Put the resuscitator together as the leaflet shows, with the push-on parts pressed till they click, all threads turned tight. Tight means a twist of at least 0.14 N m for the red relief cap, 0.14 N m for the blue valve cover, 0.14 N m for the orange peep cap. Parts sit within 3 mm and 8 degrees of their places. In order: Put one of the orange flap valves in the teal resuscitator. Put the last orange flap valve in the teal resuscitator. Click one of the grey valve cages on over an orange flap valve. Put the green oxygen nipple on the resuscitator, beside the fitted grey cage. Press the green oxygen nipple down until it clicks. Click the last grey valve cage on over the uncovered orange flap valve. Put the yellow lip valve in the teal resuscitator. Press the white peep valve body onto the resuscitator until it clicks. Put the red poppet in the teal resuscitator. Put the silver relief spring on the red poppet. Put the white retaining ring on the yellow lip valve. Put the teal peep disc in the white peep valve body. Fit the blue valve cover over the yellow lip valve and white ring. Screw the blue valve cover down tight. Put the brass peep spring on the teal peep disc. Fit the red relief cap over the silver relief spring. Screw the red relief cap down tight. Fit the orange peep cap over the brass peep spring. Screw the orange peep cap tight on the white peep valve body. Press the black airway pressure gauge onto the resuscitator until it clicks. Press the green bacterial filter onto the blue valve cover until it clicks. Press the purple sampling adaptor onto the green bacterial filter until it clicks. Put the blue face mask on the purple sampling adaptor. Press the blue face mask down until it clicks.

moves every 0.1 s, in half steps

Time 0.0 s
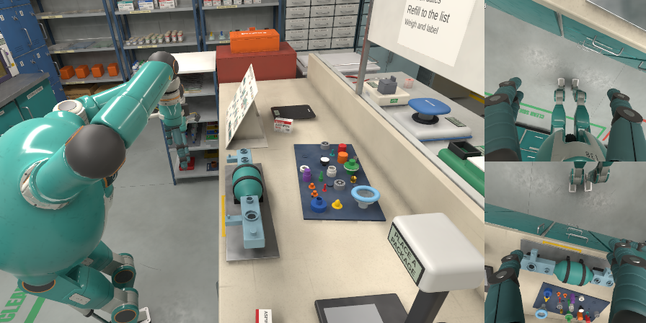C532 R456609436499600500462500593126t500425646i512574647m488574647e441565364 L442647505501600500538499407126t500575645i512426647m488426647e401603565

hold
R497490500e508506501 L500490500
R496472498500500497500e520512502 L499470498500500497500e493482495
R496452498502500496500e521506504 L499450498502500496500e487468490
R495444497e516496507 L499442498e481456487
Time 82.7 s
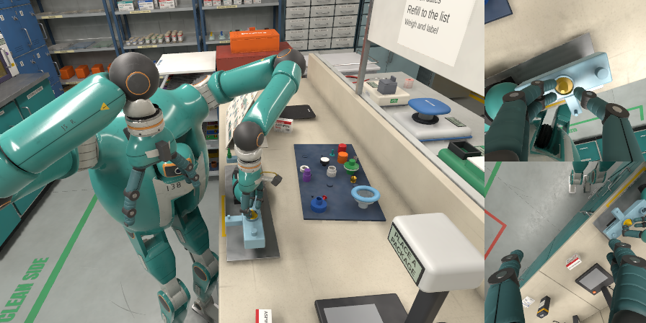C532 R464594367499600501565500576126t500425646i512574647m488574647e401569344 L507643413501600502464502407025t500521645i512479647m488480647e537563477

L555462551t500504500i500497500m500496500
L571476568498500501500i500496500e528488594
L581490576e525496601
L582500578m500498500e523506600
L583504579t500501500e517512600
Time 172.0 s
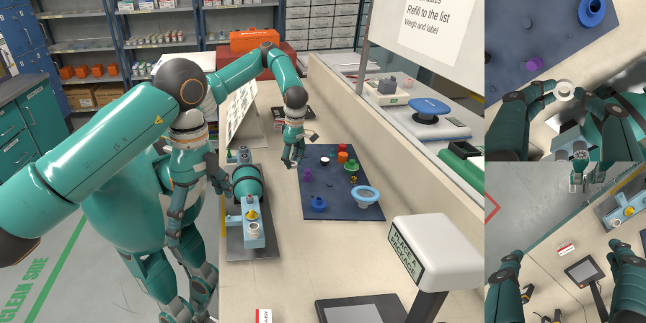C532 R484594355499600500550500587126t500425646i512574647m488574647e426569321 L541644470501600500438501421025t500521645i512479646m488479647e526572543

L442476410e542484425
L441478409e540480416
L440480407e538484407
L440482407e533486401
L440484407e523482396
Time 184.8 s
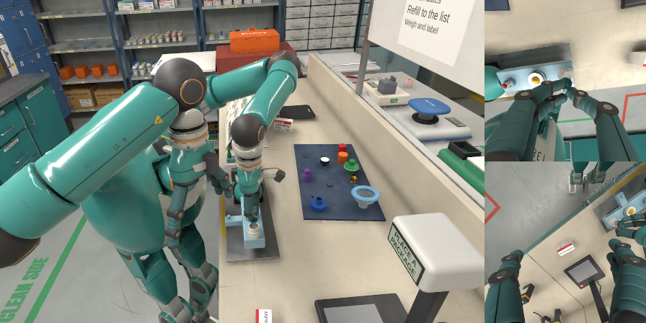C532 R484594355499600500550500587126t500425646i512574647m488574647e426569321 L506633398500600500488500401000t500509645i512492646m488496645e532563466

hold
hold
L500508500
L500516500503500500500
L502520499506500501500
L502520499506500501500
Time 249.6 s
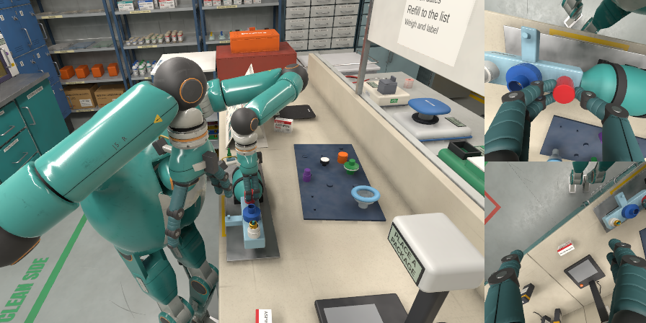C532 R484594355499600500550500587126t500425646i512574647m488574647e426569322 L506644431503600498489502599023t500520645i512479646m488481647e544581495

L500500497500594500500t500492497i500506498m500506498
L499498498500554500500t500499500i500501500m500501500
L499498498500520500500t500501500i500499500m500499500
Lt500502500i500497500m500497500
Lt500503500i500496500m500496500
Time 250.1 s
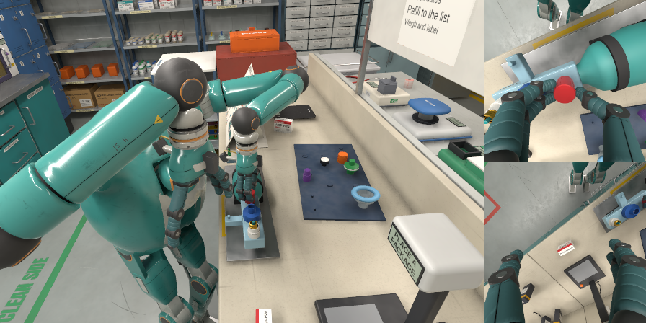C532 R484594355499600500550500587126t500425646i512574647m488574647e426569321 L506644431502600497534502594027t500523646i512478646m488480647e544582496

Lt500505500i500494500m500492500
Lt500505500i500496501
Li500498500
Lt500501500i500499500
L501500502500502500500
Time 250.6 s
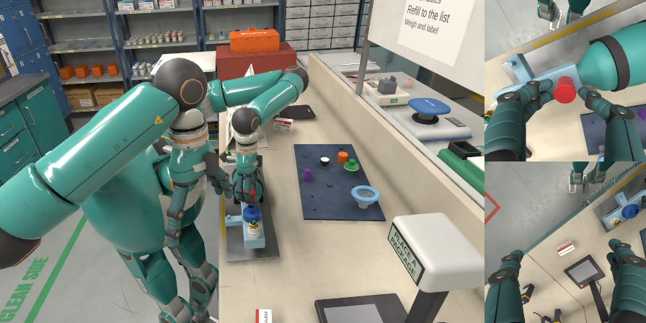C532 R484594355499600500550500587126t500425646i512574647m488574647e426569321 L506644431502600497534502594039t500529646i512473647m488472647e544582496

L500500503500486500500
L498500501500458500500
L497500500500430500500m500501500
L499500498500410500500e496486495
L500500500500400500500
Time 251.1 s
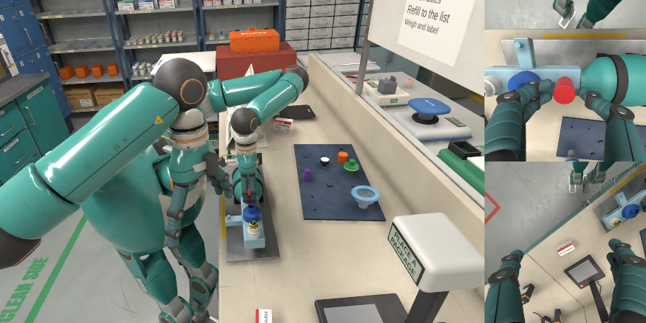C532 R484594355499600500550500587126t500425646i512574647m488574647e426569321 L505644431503600498489502599039t500529646i512473646m488472647e544580495

L498500501500396500500
L497502500500396500500
L499500498500396500500e498486494
L500500500500396500500
L500500500500396500500
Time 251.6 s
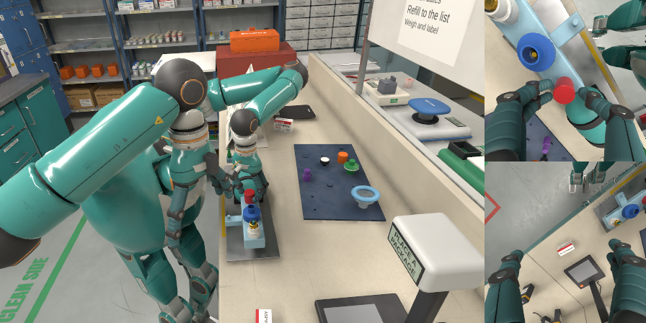C532 R484594355499600500550500587126t500425646i512574647m488574647e426569321 L505644431503600501417502556039t500529646i512473646m488473647e543577493

L499500498500396500500e497486497
L499500498500394500500
L500498497500394500500
L500498497499396498500
L502500499499396498500e497484503
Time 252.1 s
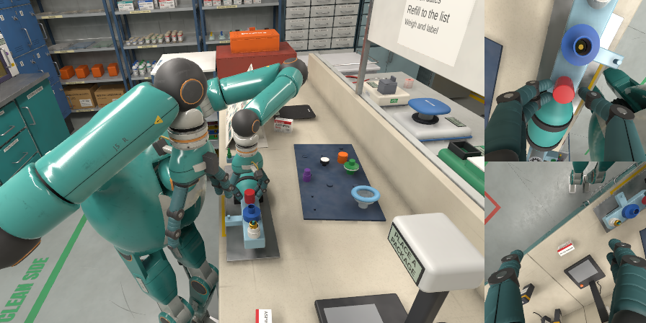C532 R484594355499600500550500587126t500425646i512574647m488574647e426569321 L505644431501600502407501465039t500529646i512473646m488473647e542575493

L502500499500396500500
L502500499500396500500
L502500499500396500500
L500500500500396500500e494484505
L500500500500394500500
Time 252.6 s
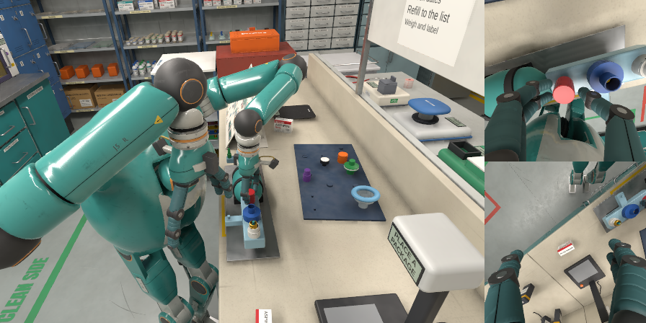C532 R484594355499600500550500587126t500425646i512574647m488574647e426569321 L505644430498600501485501401039t500529646i512473646m488473647e542571494

L502500499499396498500
L503502500500396500500
L503500500500396500500e497482505
L501500502500396500500
L501500502500396500500
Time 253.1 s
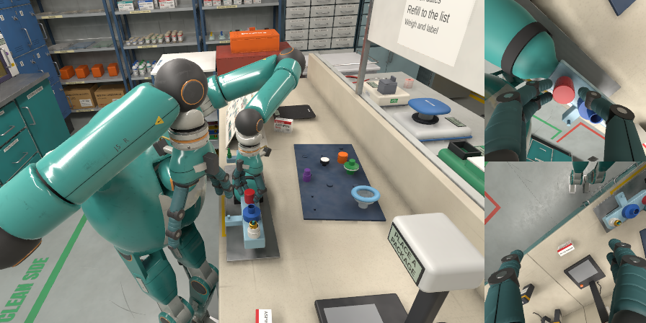C532 R484594355499600501550500587126t500425646i512574647m488574647e426569321 L506644430498600499565500424039t500529646i512473646m488473647e540567495

L501498502500396500500t500499500i500501500m500502500
L500500503500394500500t500494500i500505500m500506500e491482502
L500500503500390500500
L501498502500388500500t500494500i500505500m500506500
L500502503500386500500t500494500i500505500m500506500e492482496
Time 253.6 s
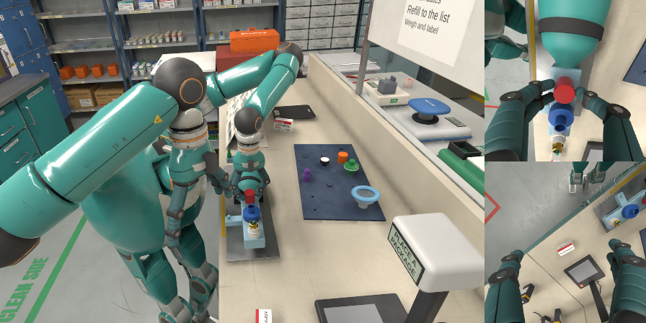C532 R484594355499600500550500587126t500425646i512574647m488574647e426569321 L506644431500600497597501523028t500523646i512477646m488478647e539563496

L500500500500416500500t500494500i500505500m500506500
L500500500500462500500t500499499i500505500m500501499
Lt500495498i500502499m500505498
Lt500490496i500505498m500508497
L500500500500528500500t500485495i500509497m500512496
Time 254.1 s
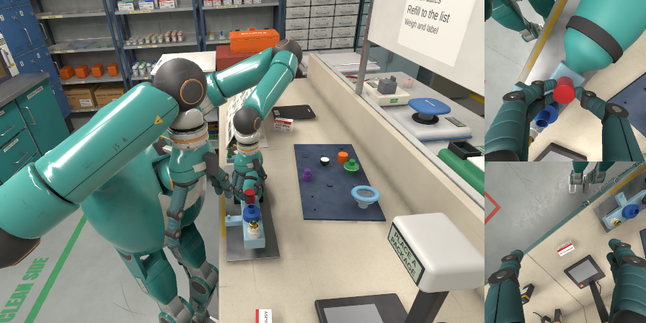C532 R484594355499600500550500587126t500425646i512574647m488574647e426569321 L506644431501600497582501558024t500521646i512480647m488480647e538561495

L502500499500572500500i500509497
L500500497500600500500
L499500498500608500500i500509497e507514499
L499500498500610500500
L499500498500610500500
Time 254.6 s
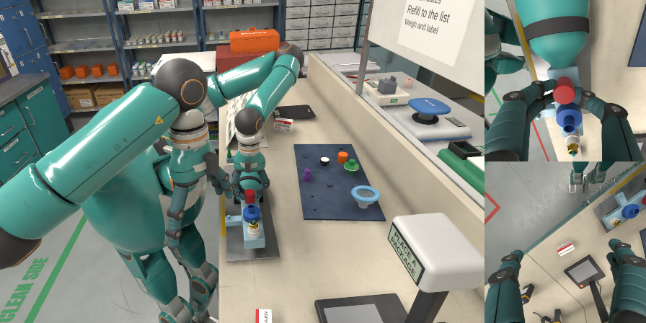C532 R484594355499600501550500587126t500425646i512574647m488574647e426569321 L506644431499600498598501478023t500520645i512480646m488481647e540565495

L499498498500612500500e503514497
L499500498500610500500
L497500500500610500500
L497500500500610500500e505512493
L497500500500610500500
